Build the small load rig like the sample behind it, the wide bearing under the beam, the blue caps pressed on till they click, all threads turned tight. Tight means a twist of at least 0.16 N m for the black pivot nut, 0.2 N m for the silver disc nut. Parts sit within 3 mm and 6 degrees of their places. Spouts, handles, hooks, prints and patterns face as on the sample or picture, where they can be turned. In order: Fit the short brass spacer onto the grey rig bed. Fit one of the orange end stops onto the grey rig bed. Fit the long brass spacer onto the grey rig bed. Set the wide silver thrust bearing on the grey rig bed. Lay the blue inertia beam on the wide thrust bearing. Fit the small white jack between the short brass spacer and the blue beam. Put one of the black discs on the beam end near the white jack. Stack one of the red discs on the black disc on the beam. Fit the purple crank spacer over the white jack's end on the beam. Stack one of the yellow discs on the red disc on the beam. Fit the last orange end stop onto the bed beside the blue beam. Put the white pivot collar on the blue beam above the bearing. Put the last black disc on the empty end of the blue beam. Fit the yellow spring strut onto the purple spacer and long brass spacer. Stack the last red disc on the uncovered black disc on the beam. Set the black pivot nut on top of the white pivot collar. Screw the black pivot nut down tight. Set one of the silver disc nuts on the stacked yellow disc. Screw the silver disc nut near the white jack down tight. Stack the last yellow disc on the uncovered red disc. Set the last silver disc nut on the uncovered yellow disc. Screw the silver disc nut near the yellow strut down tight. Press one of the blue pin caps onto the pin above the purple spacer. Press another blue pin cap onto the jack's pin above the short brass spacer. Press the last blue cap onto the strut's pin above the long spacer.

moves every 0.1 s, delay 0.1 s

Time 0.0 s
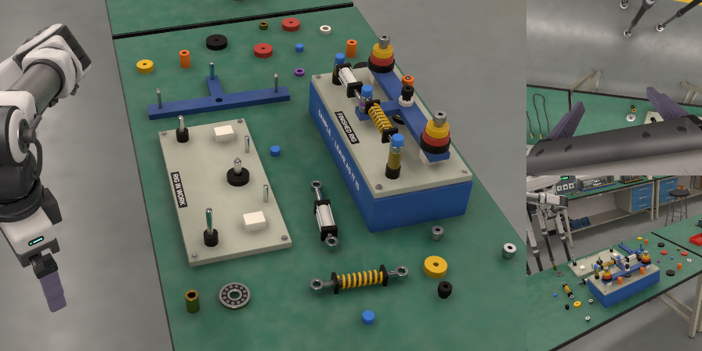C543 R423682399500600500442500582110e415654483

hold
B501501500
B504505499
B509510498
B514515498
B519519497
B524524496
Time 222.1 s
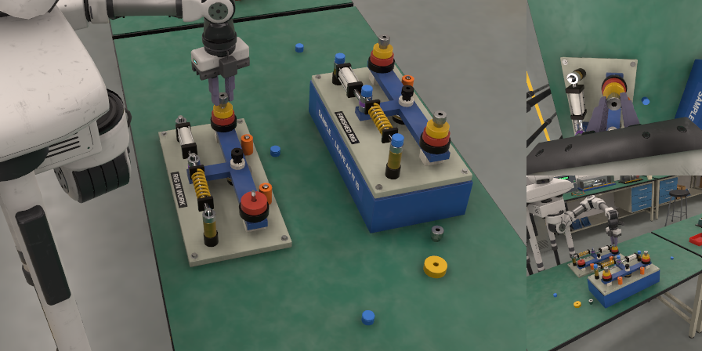C543 R473731559499600500591501541022e385671544

R500501500500556500500
R500501500500556500500
R499501500500557500500
R499501500500557500500
R500501500500556500500
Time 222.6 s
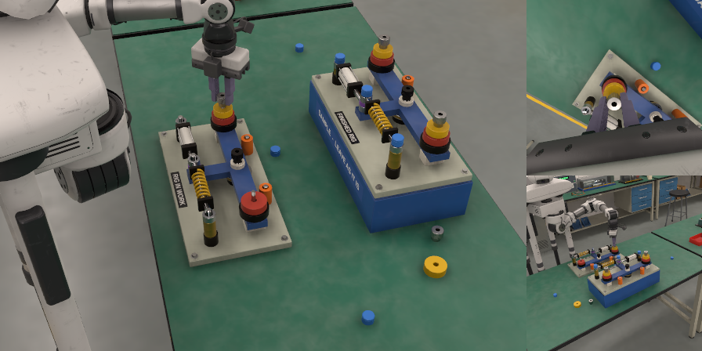C543 R473731559499600501585501448022e385677545

R500501500500556500500e502515503
R500501500500557500500
R499501500499557500500
R499501500500556500500
R500501500500556500500
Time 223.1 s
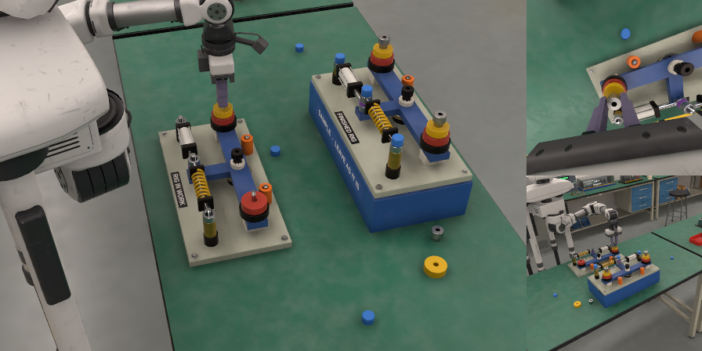C543 R473731559500600500504500400022e385683546

R500501500500556501500
R500501500500557500500e500493499
R500501500500557500500
R500501500500556500500
R500501500500556501500
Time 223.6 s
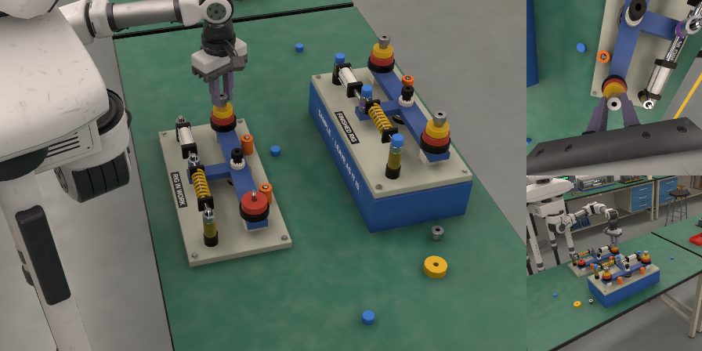C543 R473731559500600501419500442022e385684546

R500501500500556500500
R500501499500557500500e500501500
R500501499500557500500e498489498
R500501500500557500500
R500501500500556500500
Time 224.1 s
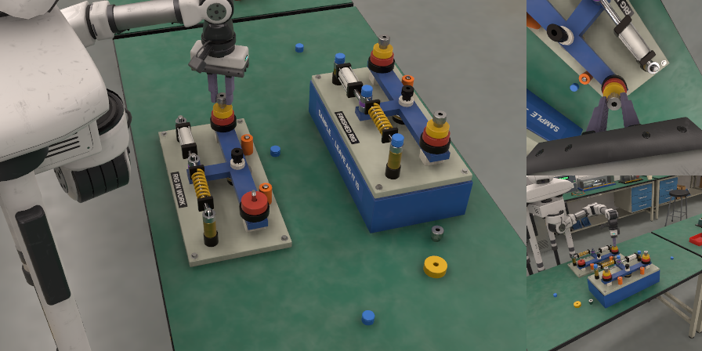C543 R473731559500600500406500535022e385684547

R500501500500553501511
R500501500500535500500
R500501500500511500500
R500501500500480500500
R500501500500456500500
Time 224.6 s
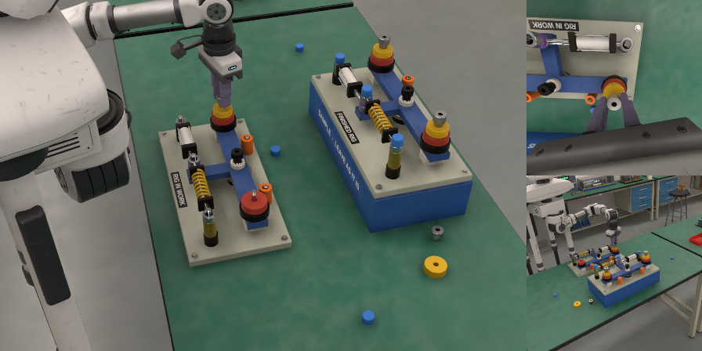C543 R473731559500600500450500587030e385686547

R500500500500443500500
R500500500500440500500
R500500500500440500500
R500500500500440500500
R500499500500440500500
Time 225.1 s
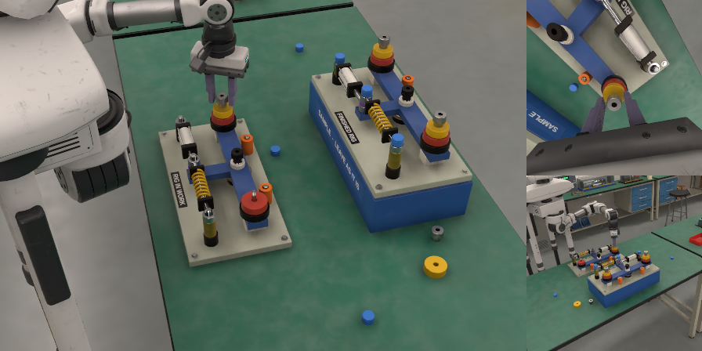C543 R473731559499600500401499514033e385681546

R500499500500440500500
R500500500500441500500
R500500500500441500500
R500500500500440500500
R500500500500440500500
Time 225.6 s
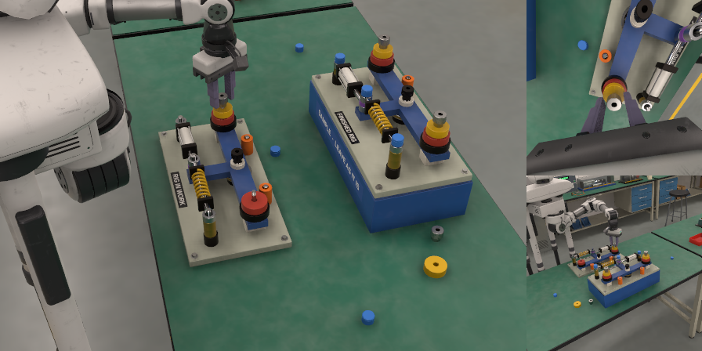C543 R473731559499600500437500422033e385675545

R500500500500440500500
R500500500500441500500
R500500500501441500500
R500500500501441500500
R500500499500440500500
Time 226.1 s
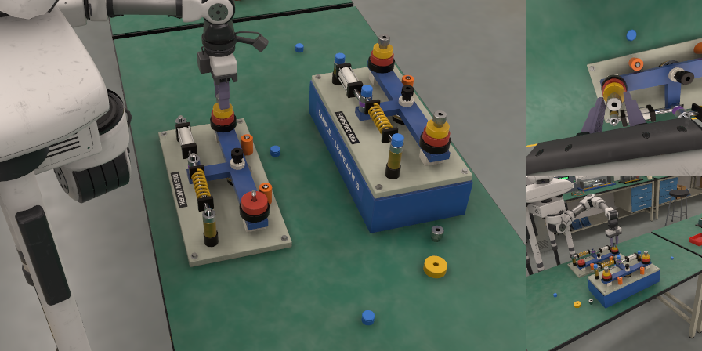C543 R473731559499600500536501407033e385667543

R500500500500440500500e501490497
R500500500500440500500e499501500
R500500500500440500500e499501500
R500500500500440500500e499503501
R500500500501441500500e500503501
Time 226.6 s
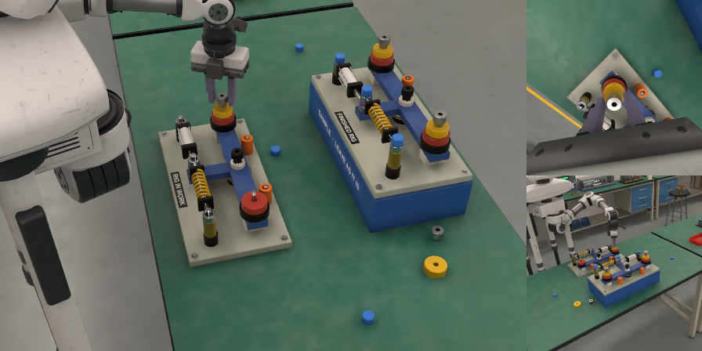C543 R473731559499600500599501484033e386663542

R500500500501441500500
R500500500500441500500e500501500
R500499500500440500500e500502501
R500500500500444500467
R501500500500463500500
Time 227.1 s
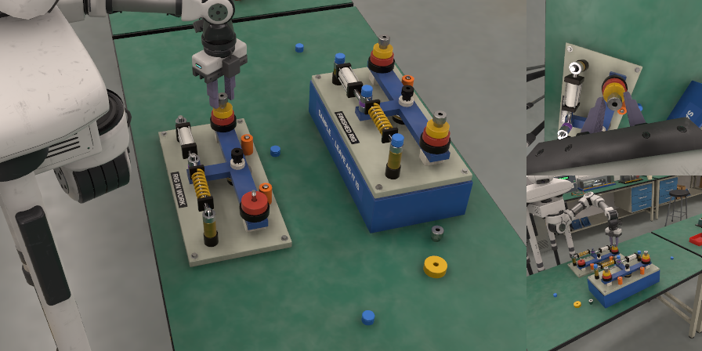C543 R473731559499600500564500577033e385664542

R500500500500484500500
hold
hold
hold
hold
R500500500500523500500
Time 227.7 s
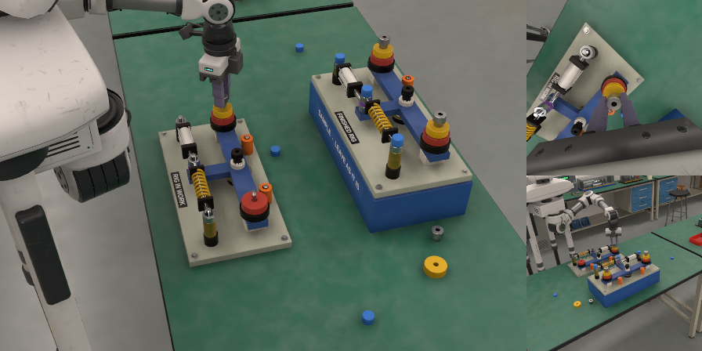C543 R473731559499600500535500594022e386662541

R500500500500546500500
R500501500500558500500
R500501500500559500500
R500500500500560500500e498519505
R500500500500560500500
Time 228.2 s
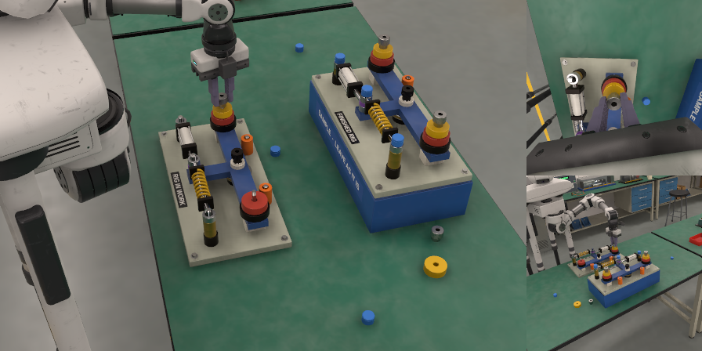C543 R473731559499600500592501538022e385667543

R500500500500559500500
R500500500500559500500
R500500500500559500500
R500501500500559500500
R500501500500559500500
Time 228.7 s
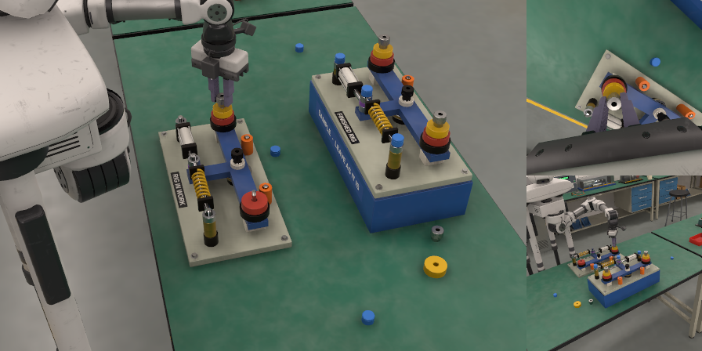C543 R473731559499600501580501441022e385675545

R500501500500560500500
R500501500500560500500
R500501500500560500500
R500501500500559500500
R500501500500559500500e501513502
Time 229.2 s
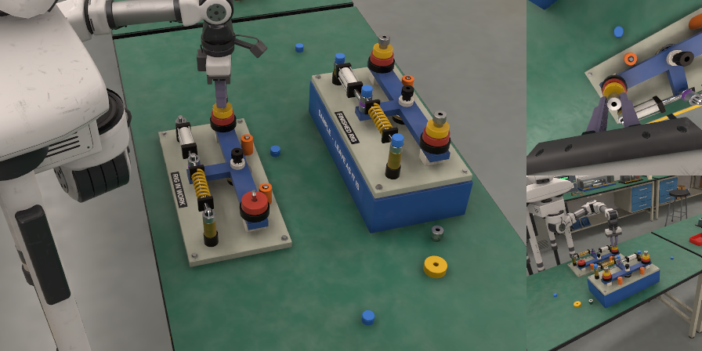C543 R473731559500600501490500401022e385681546

R500501500500559500500
R500501500500560500500
R500501499500560500500
R500500499500559500500e499495499
R500500499500559500500e500492499
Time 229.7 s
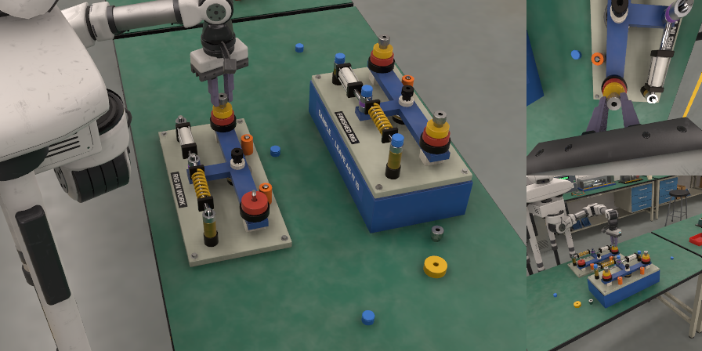C543 R473731559500600500414500449022e385686547

R500501499500559500500
R500501499500560500500
R500501499500560500500
R500501499500560500500
R500500499500555500511
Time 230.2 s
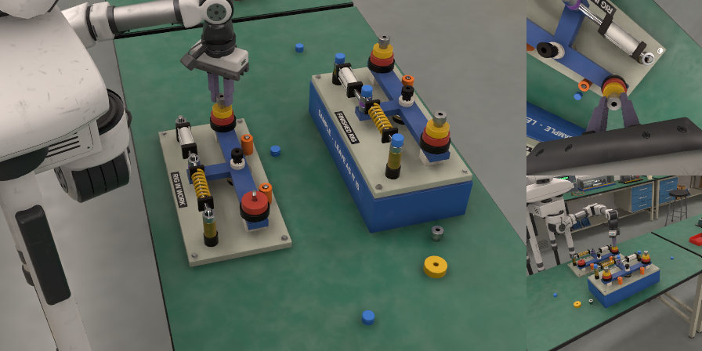C543 R473731559500600500418500557022e385686547

R500500499500537500500
R500501499500512500500
R500500499500480500500
R500500500500456500500
R500500500500443500500
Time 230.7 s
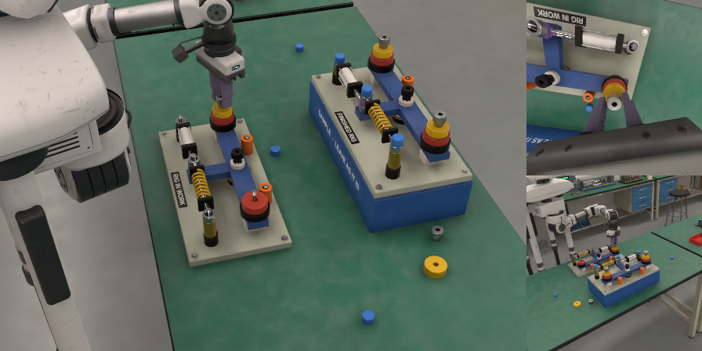C543 R473731559500600500433500574033e386688547

R499500500500440500500
R500500500500440500500
R500500500500440500500
R500500500500440500500
R500500500500441500500
